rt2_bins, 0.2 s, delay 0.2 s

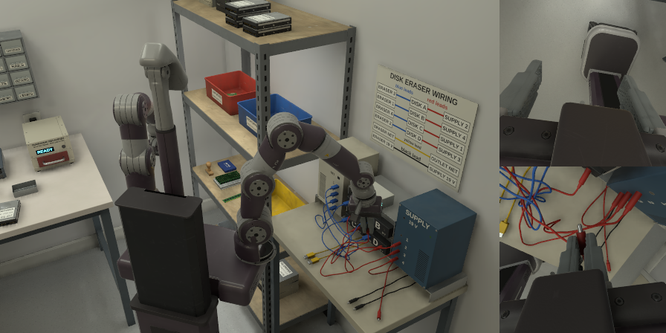R 222 -515 205, 18 -15 -97, -4 -99 15, 10. L 322 258 241, 0 0 -100, 0 -100 0, 94. Base. Camera -995 -553 1138, 81 29 -51, 31 -95 -4

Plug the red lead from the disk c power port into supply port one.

0 121 101 125 135 114 79 255 128 128 128 128 128 128 0 128 128 128
